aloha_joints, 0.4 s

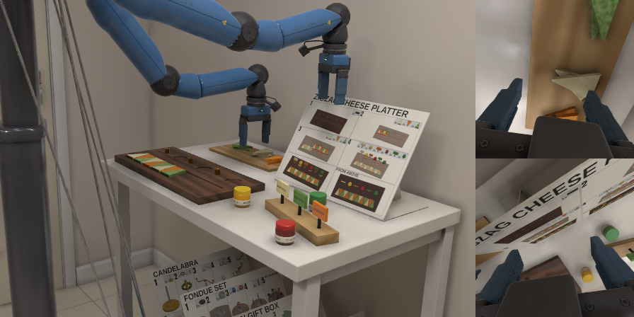R joints -15 64 40 0 -103 15, 717 -44 271, 0 0 -100, 0 -100 0, 94. L joints 7 30 68 0 -99 101, 606 286 73, -1 0 -100, 95 32 -1, 85. Torso joints 782. Base. Camera -23 -1486 520, 30 92 -26, 95 -30 2
[0.130, 0.523, 1.184, -0.005, -1.720, 1.766, 0.91, -0.264, 1.109, 0.697, 0.000, -1.804, 0.264, 1.00, 0.782, 0.000, 0.000, 0.000]

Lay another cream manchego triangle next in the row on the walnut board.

[0.144, 0.624, 1.019, -0.008, -1.645, 1.745, 0.91, -0.263, 1.110, 0.696, 0.000, -1.805, 0.264, 1.00, 0.782, 0.000, 0.000, 0.000]
